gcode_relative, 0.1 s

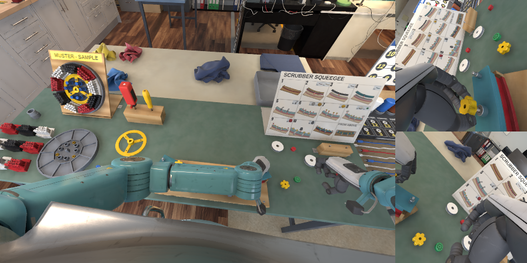R 321 -350 174, 0 0 -100, 99 17 0, 13, tips 17 27 106, 17 67 108, 7 44 74. L 353 -151 101, 24 13 -96, -71 70 -8, 19, tips 15 -29 125, 25 -65 126, 6 -61 124. Base. Camera 96 10 682, 57 8 -82, 14 -99 0

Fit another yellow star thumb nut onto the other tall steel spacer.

T1 G91 G1 X0.0 Y0.0 Z0.0 A0.0 B0.0 C0.0 S13.4
T2 G91 G1 X-0.3 Y0.5 Z-0.5 A0.0 B0.0 C0.0 S4.4
